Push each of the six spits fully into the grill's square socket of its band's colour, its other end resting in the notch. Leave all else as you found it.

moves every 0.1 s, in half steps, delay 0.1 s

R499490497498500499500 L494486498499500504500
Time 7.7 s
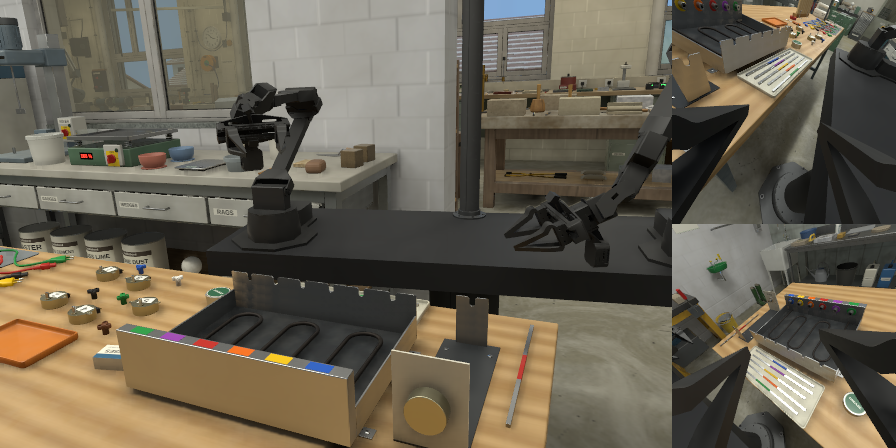C517 R462535498532541415407498464066 L573578479411544510513503599066

R499488497491494514500 L494486498486506506500
R499488497483484534500 L494486498462518507500
R497488495472470564500 L494486498431532512500
R497488497462458589500 L494486498403546514500
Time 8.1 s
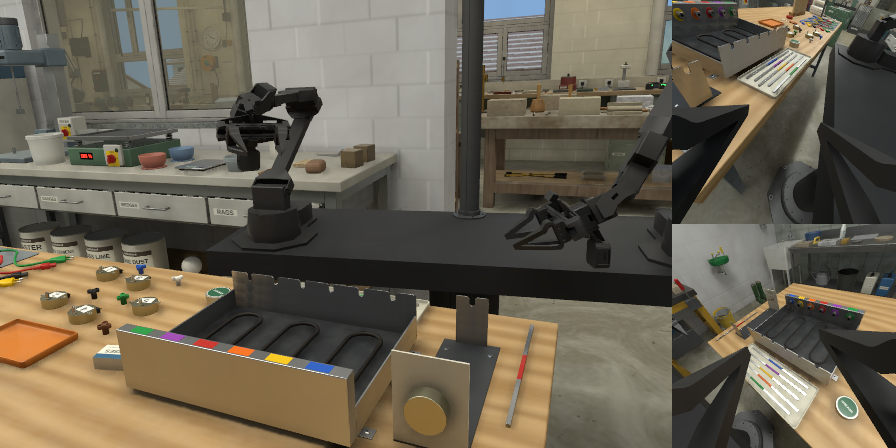C517 R462536499532542415410486459066 L573578479411544510518514597066

R497488497454450607500 L494486498384554516500
R497488497452446615500 L494486498376558516500
R497488497450444619500 L494486498373558517500
R497488497450444619500 L494486498373558517500
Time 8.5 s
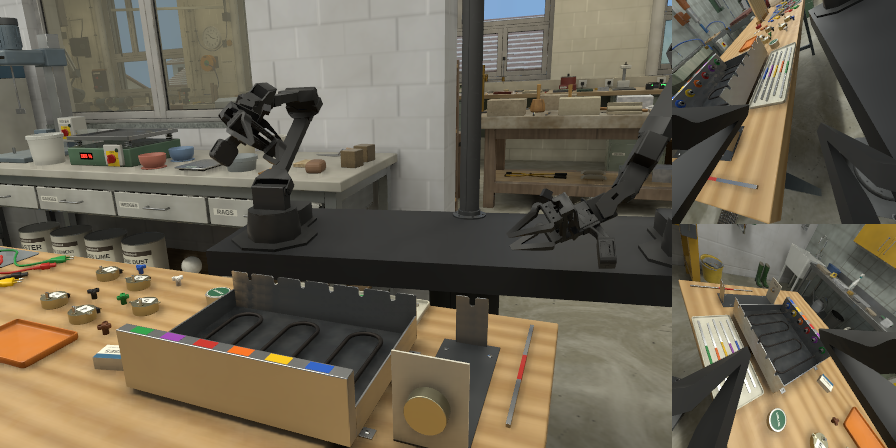C517 R462535498532541415452430447066 L573577478410543510540570559066

R497488497450444619500 L494486498373560517500
R497488497450444619500 L496488501371560516500
R497488497450444619500 L496488501378558516500
R497488497450444619500 L496488499388552515500
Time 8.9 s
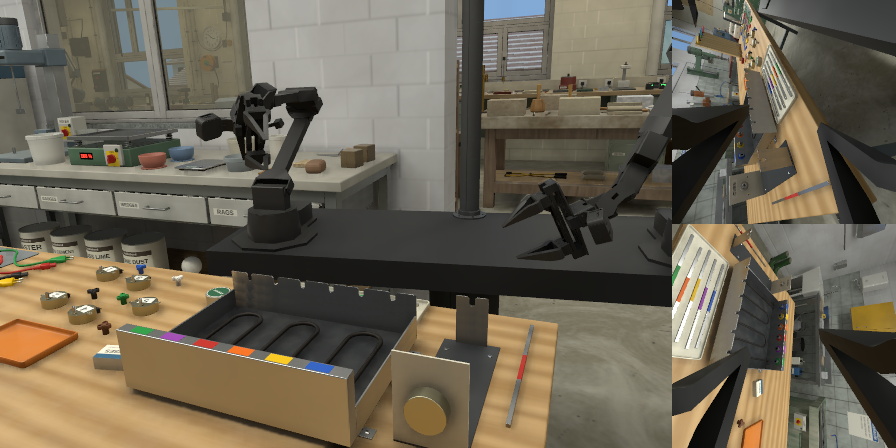C517 R462535499533541415527410466066 L572577478410543510541590482066

R497488497450444619500 L494484492415540511500
R497488497450444621500 L489476480446524506500
R497488497450444621500 L482472463467516498500
R497488497450444621500 L475472444474516490500
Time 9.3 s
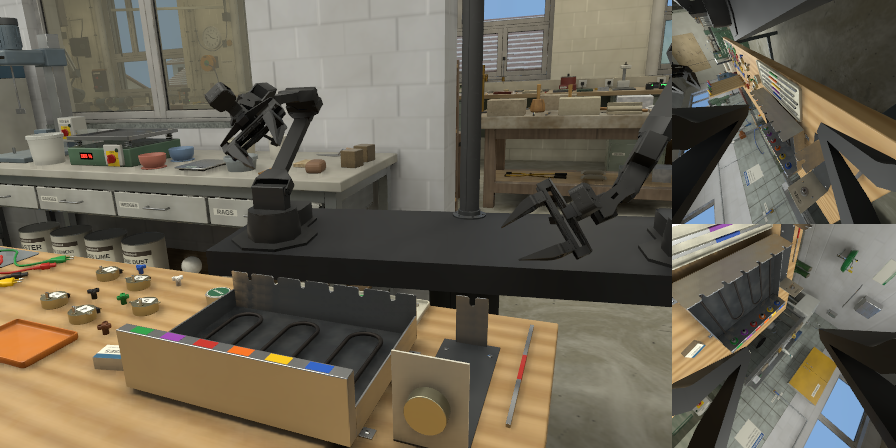C517 R462536499533542415584447506066 L572577478411544511528573438066

R499488497452446615500 L472470428474520483500
R499488497455450605496 L472466416469524478500
R511504491469458580500 L472466409464526474500
R529528480491466550490 L472464408460528473500
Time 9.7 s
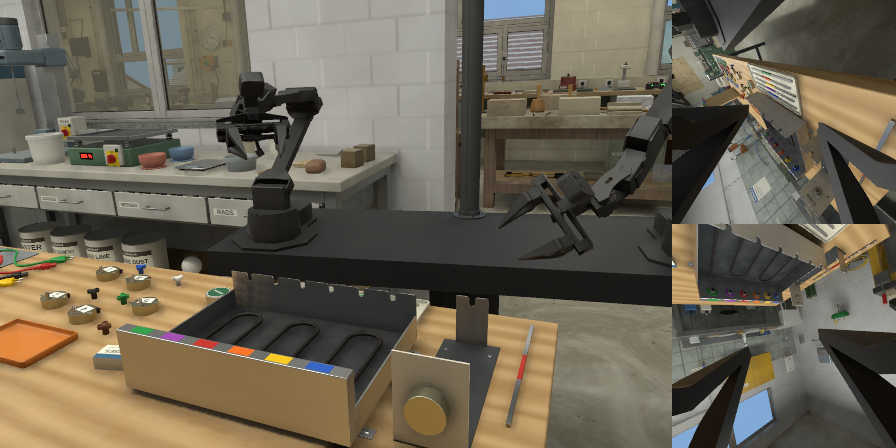C517 R462535498532541415591513540062 L569574469417554514528562427066

R552558466510470528500 L473464406458530472500
R572578456523468522494 L473464406458530472500
R579590447527466521500 L472464401460530473500
R582592446527464521493 L472462401461530471500
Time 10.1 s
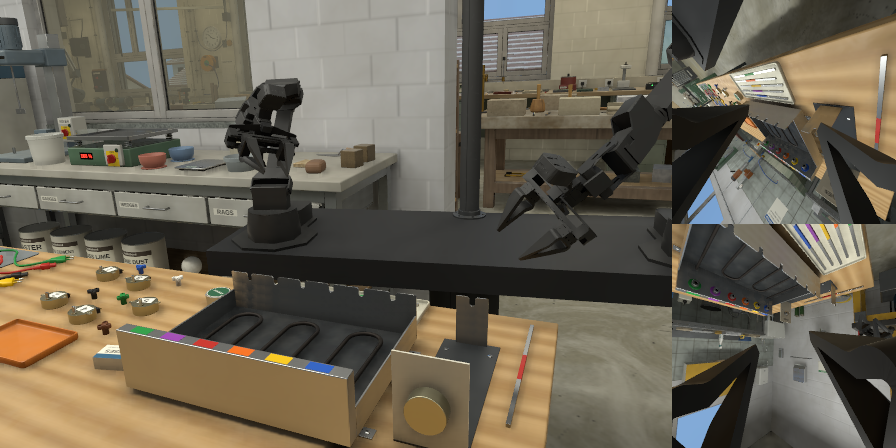C517 R470546494538552424579525557049 L565571455430570514524542413066

R582592444527466521500 L473460399461528471500
R584594445527466521496 L473458399463528472500
R586598447527466521500 L474456402462528474500
R583598448529466520496 L476454402462528474500
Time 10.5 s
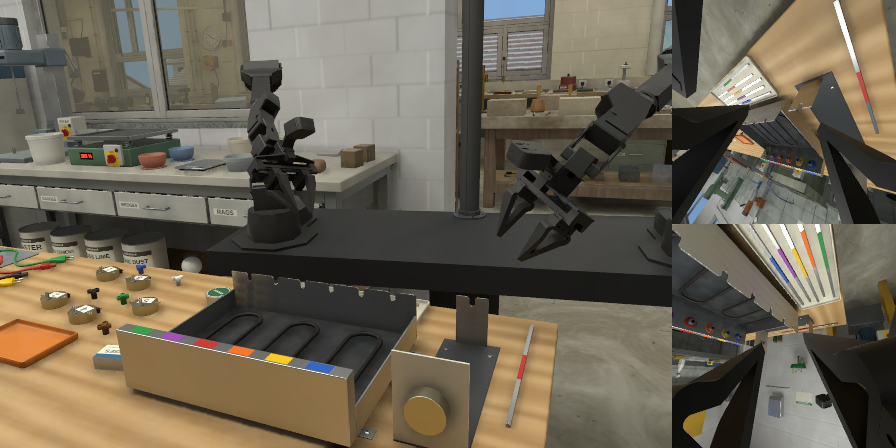C517 R482563486544569443563521575038 L560567442445583510514521403066

R571604455528464519500 L475454411464526474500
R557612463528464519500 L472454420465526477500
R544610472524468518500 L474460435471522480500
R537598476517476512500 L477464453477518487500
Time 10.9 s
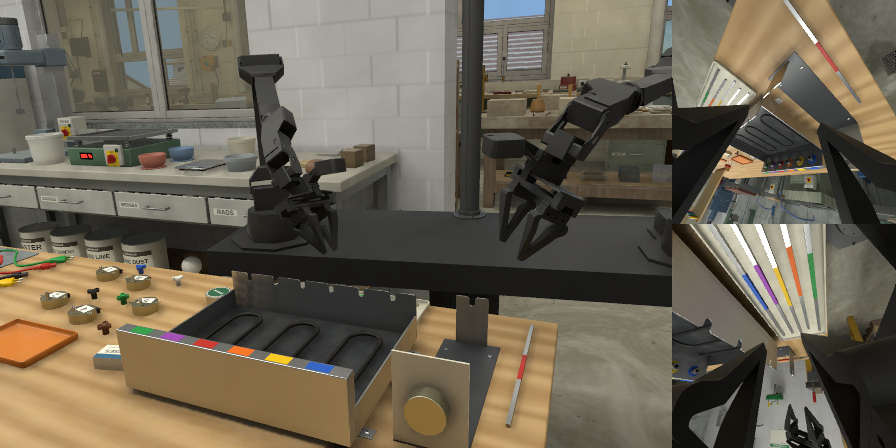C517 R492582481545583466546512588034 L557564428459591502501503400066

R532572478508484507500 L481470473
R530546478 L487472488490508499500
R525520481498496499500 L489474495493504502500
hold
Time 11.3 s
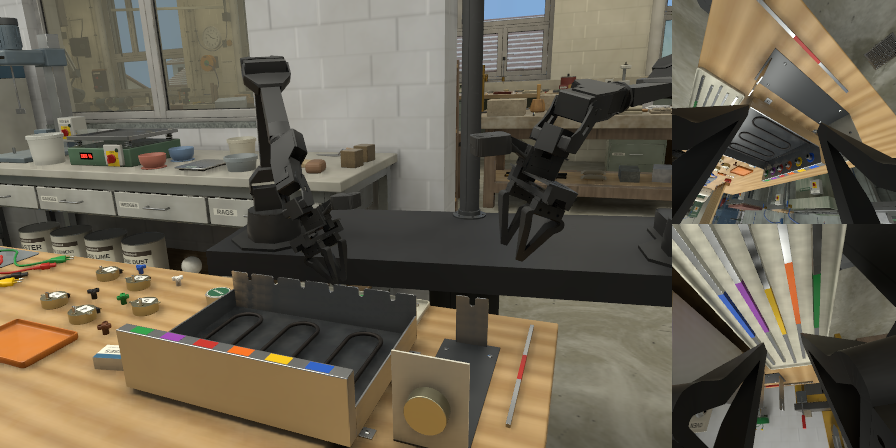C517 R496595479543587476538507592034 L555562424465594498495496400066

R513494485
hold
R509488486494500498481
R510488487
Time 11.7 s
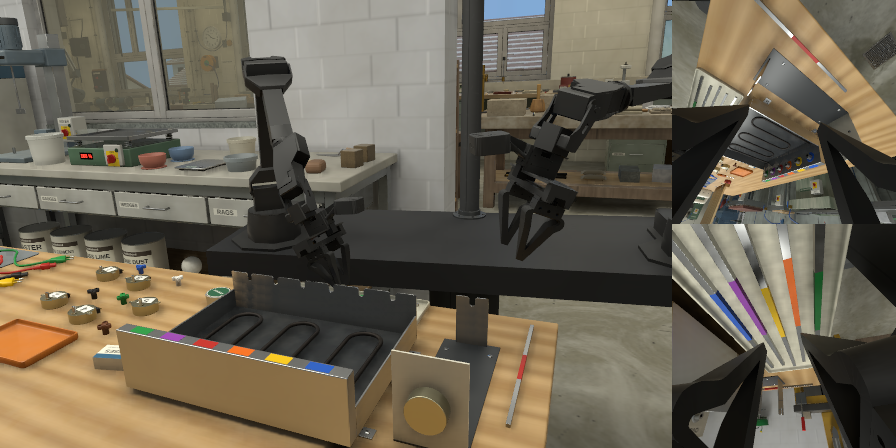C517 R497596479543587477537506593034 L555562423466594498495496400066

R513492485
R519502481496498499500
R527512475
R532518470
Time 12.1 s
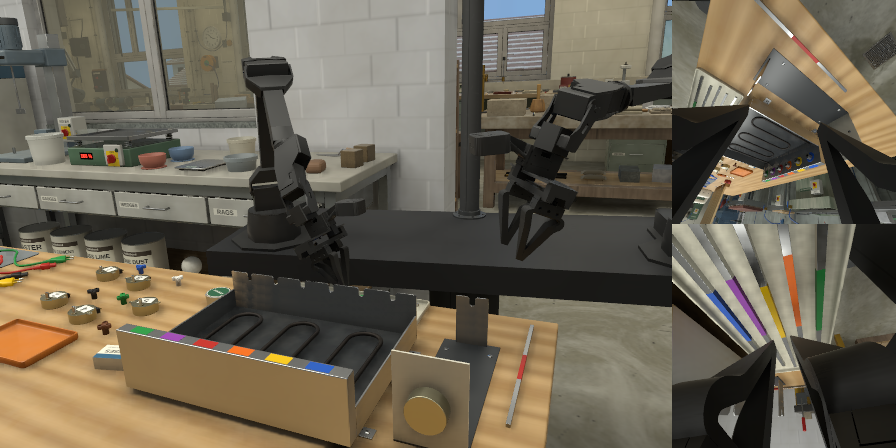C517 R498598478543587477538506592015 L555562423466594498495496400066

R535518469
R534516473
R531510476
R527506479
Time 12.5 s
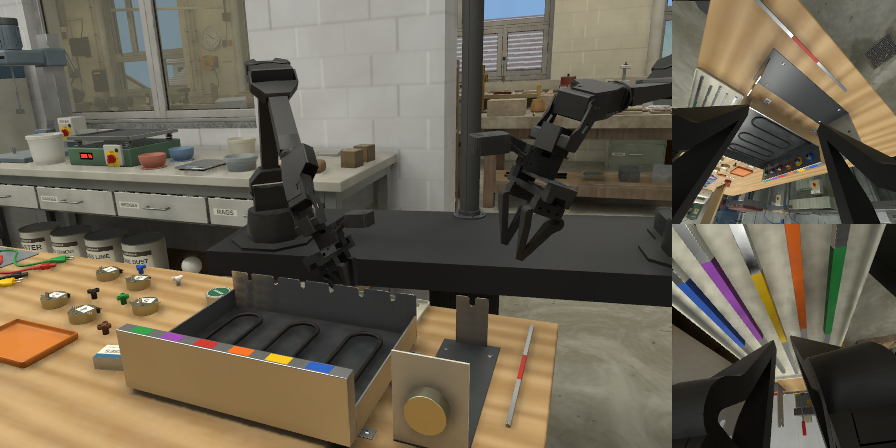C517 R502602476543587477537506593015 L555562423466594498495496400066

R525500481
R522496482
R517492484
hold
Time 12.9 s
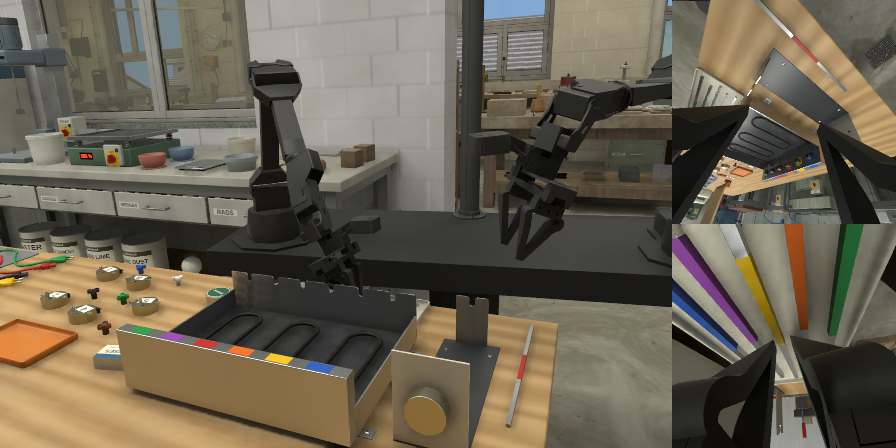C517 R504604475543587477537506593015 L555562423466594498495496400066

hold
R510490488494500498485
hold
hold
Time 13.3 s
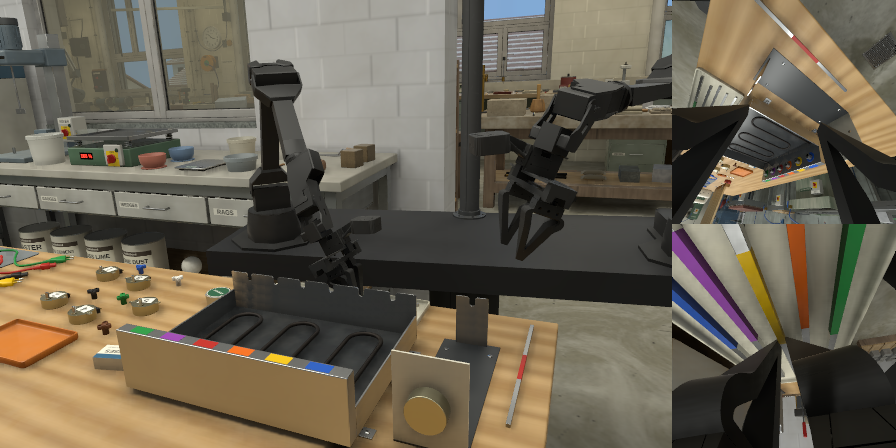C517 R505604474543587476538507592006 L555562423466594498495496400066

hold
R509490492
R505478489
R502460486494500498500
R499428483492502498500
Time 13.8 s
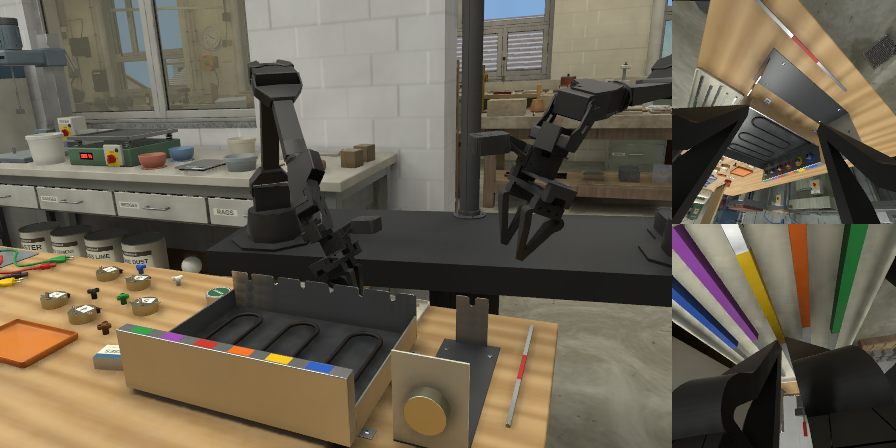C517 R505604474543587476538507592005 L555562423466594498495496400066

R498388480
R496354478490502499500
R494336479
R493346483489500501500
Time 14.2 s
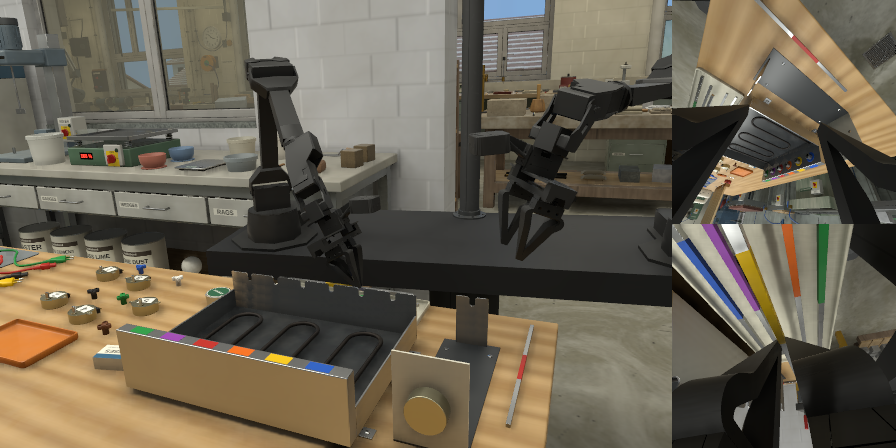C517 R504593474543587477539505592005 L555562423466594498495496400066

R492370485489500501500
R494404486
hold
hold
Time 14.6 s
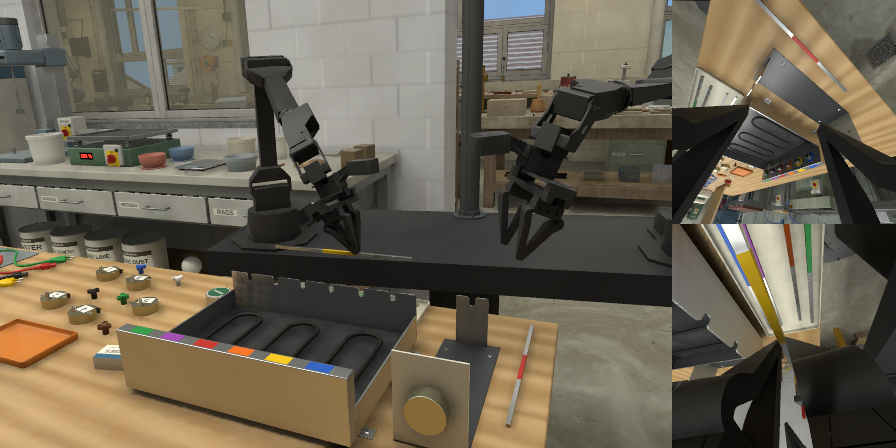C517 R503578474541588476539507592005 L555562423466594498495496400066

L493478502
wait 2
R501470477494508494500
R497478468497520489500
R497480455500532485500
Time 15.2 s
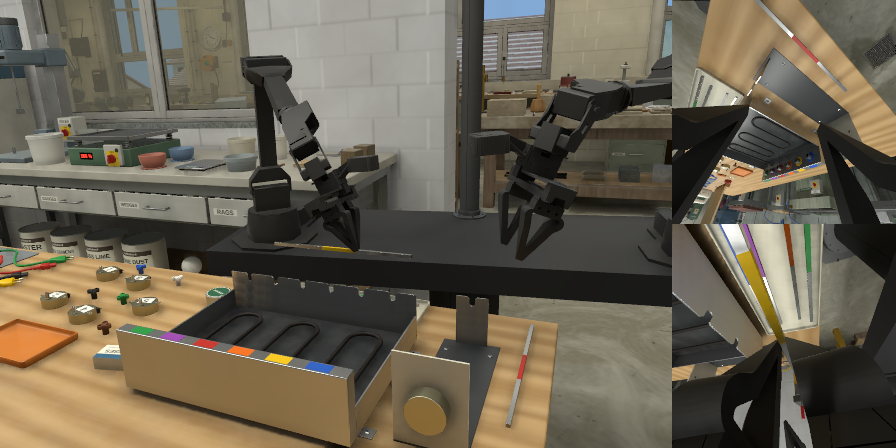C517 R503577474541588476539507592005 L555562423466594498495496400066

R494482446504542480500
R494480439505546478500
R494478437505548478500
R494476437505548478500
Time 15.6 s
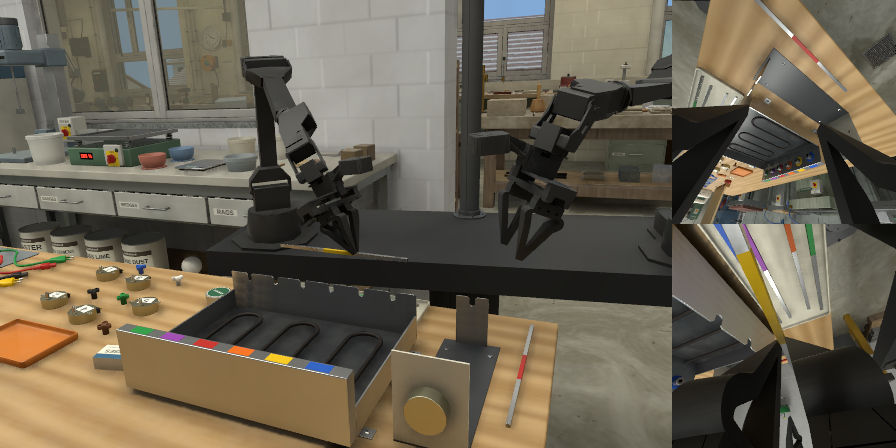C517 R503577470543586473553501585005 L555562423466594498495496400066

R492476437505548478500
R491478436503548476500
R489478436503548476500
R489478436503550476500
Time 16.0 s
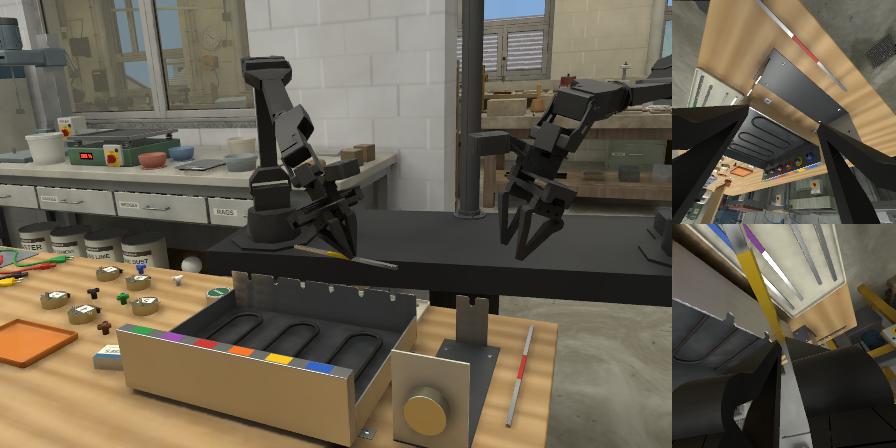C517 R501576462544583466574488566005 L555562423466594498495496400066

R491478436505550478500
R491478434505550478500
R491480434502548480500
R487480435502546480500
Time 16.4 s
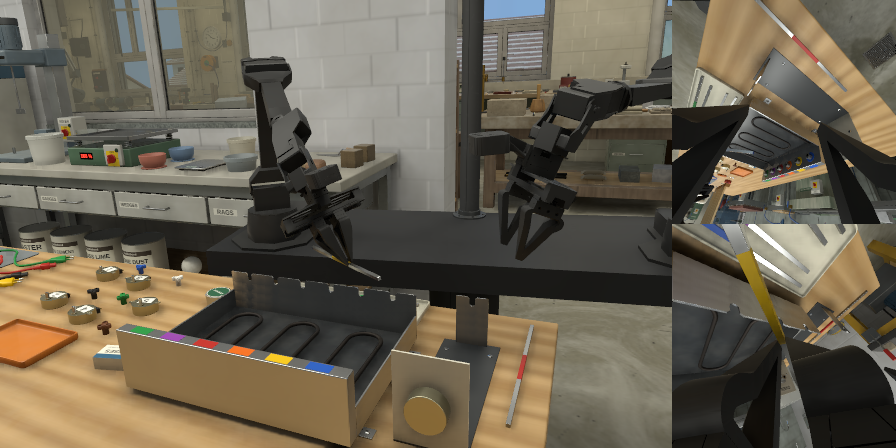C517 R500576454543580459587475542005 L555562423466594498495496400066

R485480435502546480500
R485482435502548480500
R485482435502548480500
R488484438502548480500
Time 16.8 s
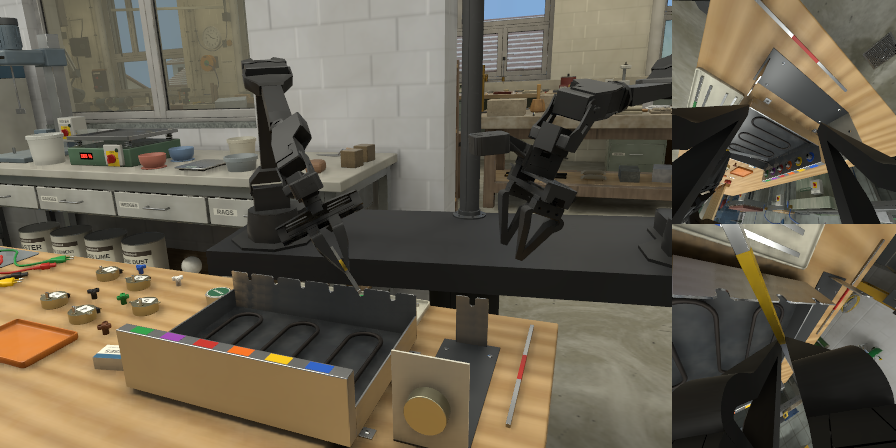C517 R498577446540579452592464518005 L555562423466594498495496400066

R492484439502546480500
R496484440502546480500
R498486441502544480500
R494490437502544482500
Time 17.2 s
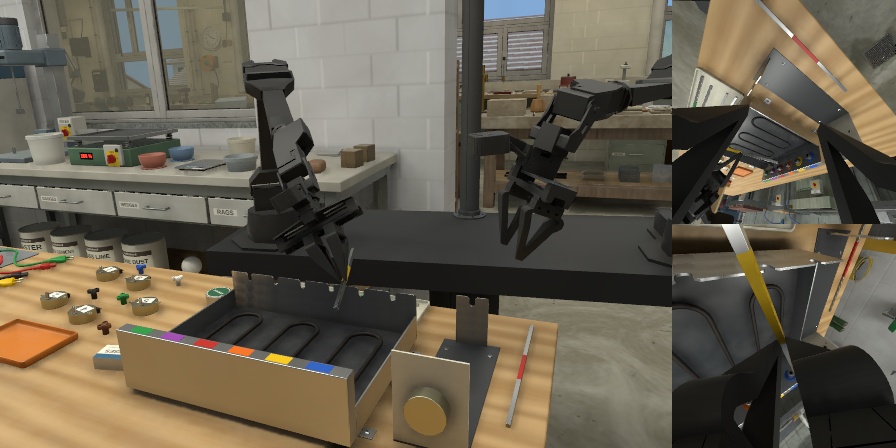C517 R496579439534577447588454490005 L555562423466594498495496400066

R488496431502544482500
R481502427500536485500 L493478502
R476508428497524491500
R474506435
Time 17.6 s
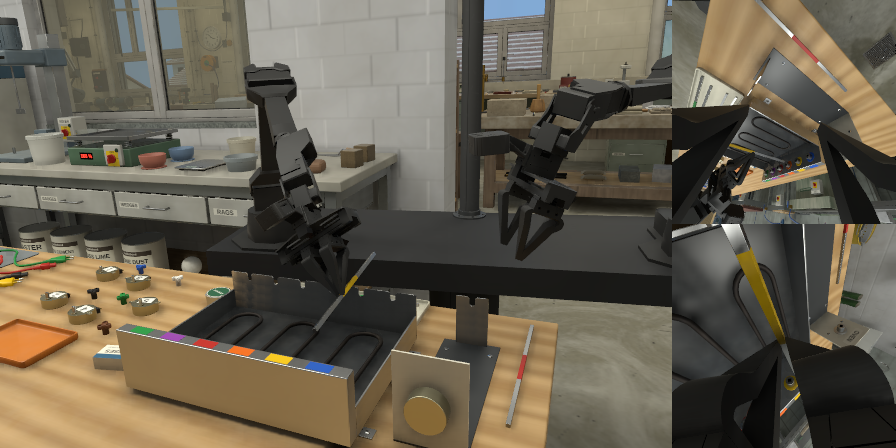C517 R494582431528577443578447467005 L555562423466594498495496400066

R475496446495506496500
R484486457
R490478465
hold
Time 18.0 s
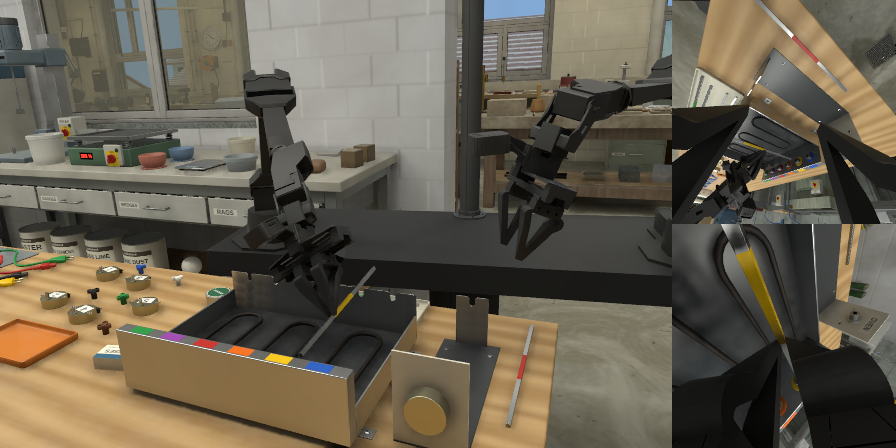C517 R491586424527578443576446463005 L555562423466594498495496400066

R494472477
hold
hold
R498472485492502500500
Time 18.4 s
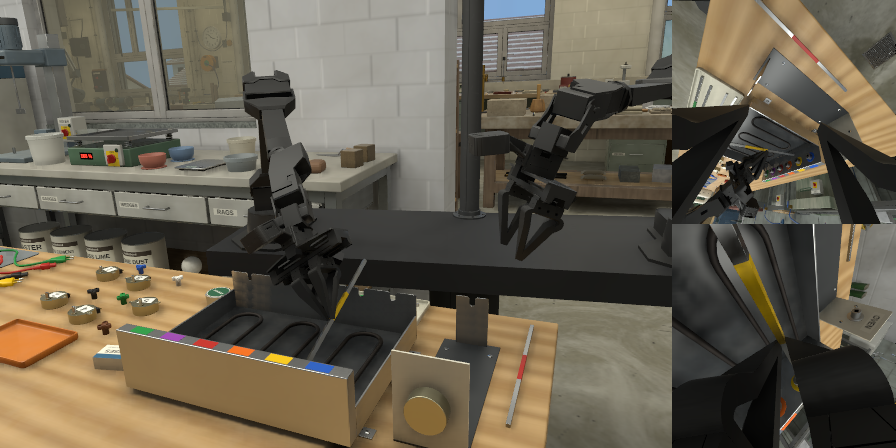C517 R490586423527578443576446463005 L555562423466594498495496400066

R501466490486506504500
R506460494481508507500
R509462499476510511500
R515458498473506513500
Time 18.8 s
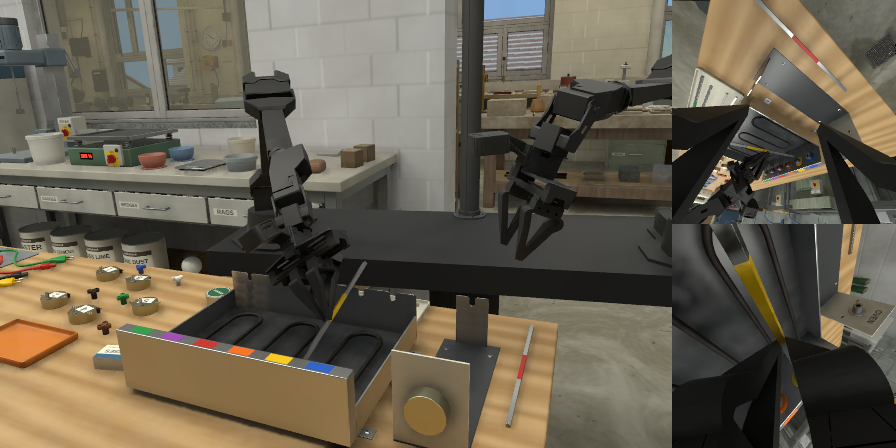C517 R489587422524577441575447461005 L555562423466594498495496400066

R508460488478504510500
R498466479
R491468474
R491470474491500501500
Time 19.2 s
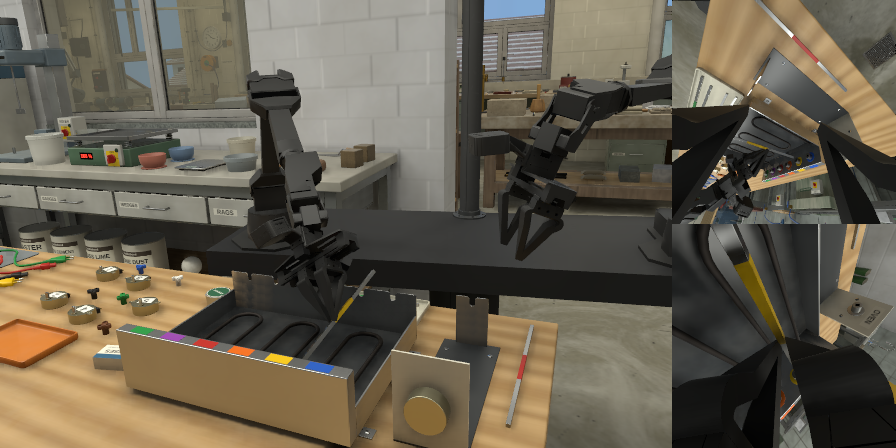C517 R490587423517574435577449462005 L555562423466594498495496400066

R492472472
R491474474
hold
hold
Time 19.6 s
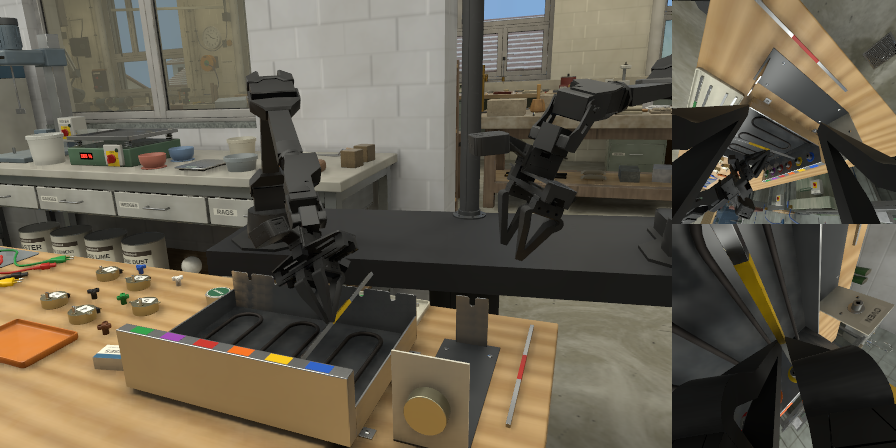C517 R489587421516574434578450463005 L555562423466594498495496400066

hold
hold
R493470481
R488470477
R483470474
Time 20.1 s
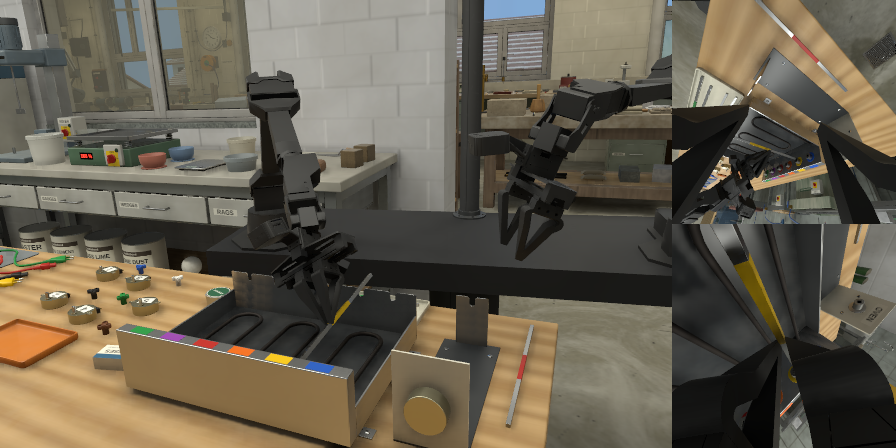C517 R489587421516574434578450463005 L555562423466594498495496400066

R480470471
R482470469
R488472471
hold
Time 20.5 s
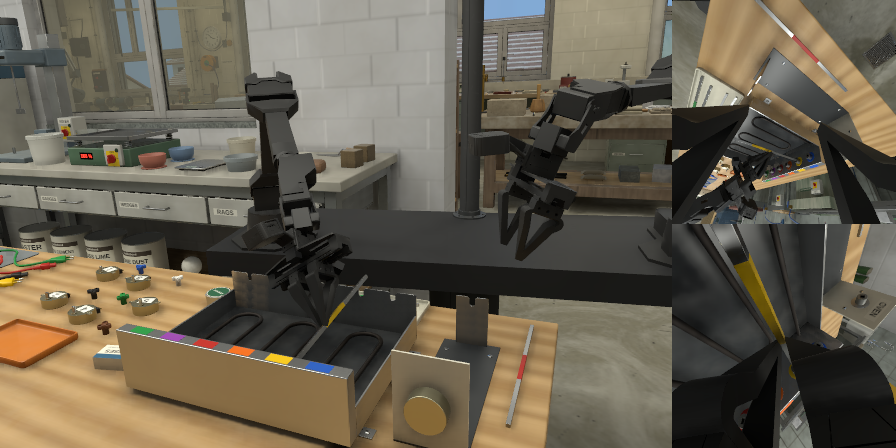C517 R487587419516574435578450463005 L555562423466594498495496400066

hold
hold
hold
R502482486489502501500
R506492487487504502500
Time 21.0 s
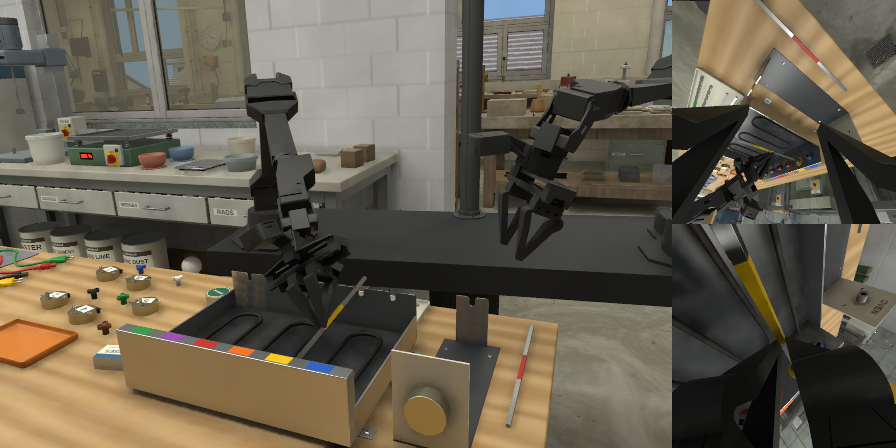C517 R487587418516574434578450463005 L555562423466594498495496400066

R501486477484504503500
R492480472484502503500
R490476472
R490474472489500501500
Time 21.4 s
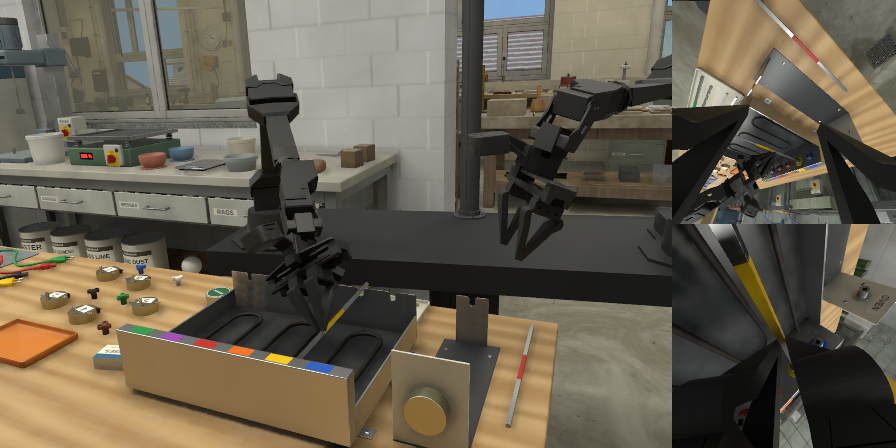C517 R486588416513571431578449463005 L555562423466594498495496400066

R489472474
hold
hold
R491470476490502499512
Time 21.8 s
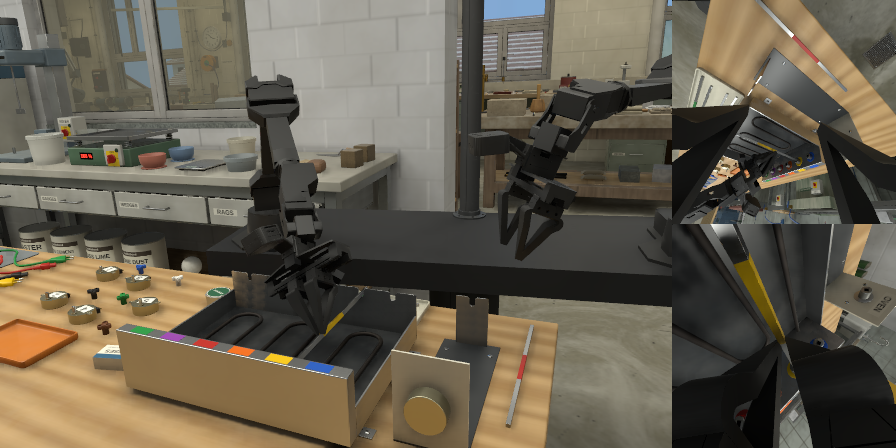C517 R486589416513571431579450464005 L555562423466594498495496400066

hold
hold
hold
hold
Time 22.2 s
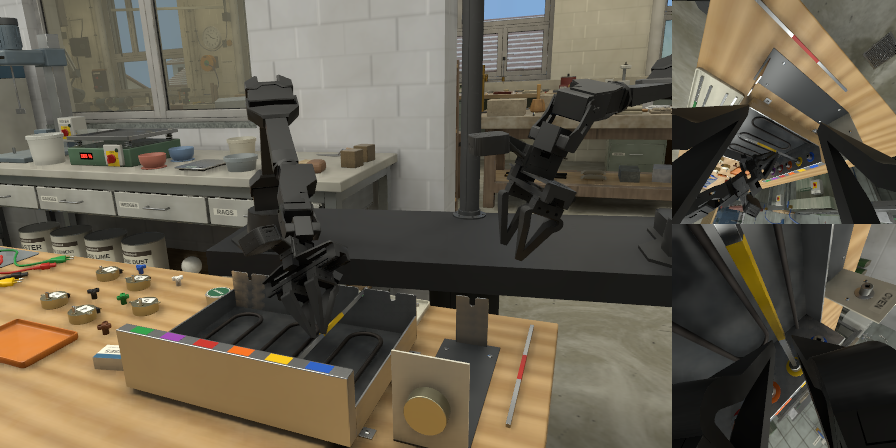C517 R485589415513570430579450464017 L555562423466594498495496400066

hold
R493458489
R489438495492500500503
R490404499489492501500
R491370503486480504500
R495378528487470507500
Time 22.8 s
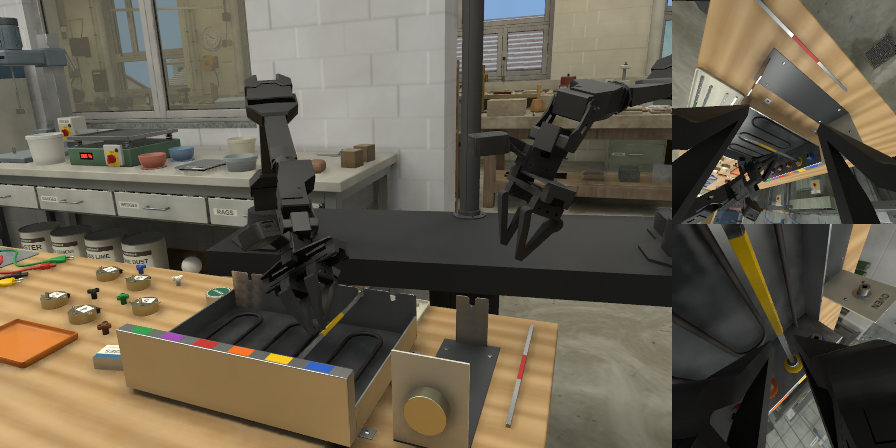C517 R485585415514570430581452467020 L555562423466594498495496400066

R500412554491464510504
R505446573493460510500
R509464580494456513500
R510466583493456510500
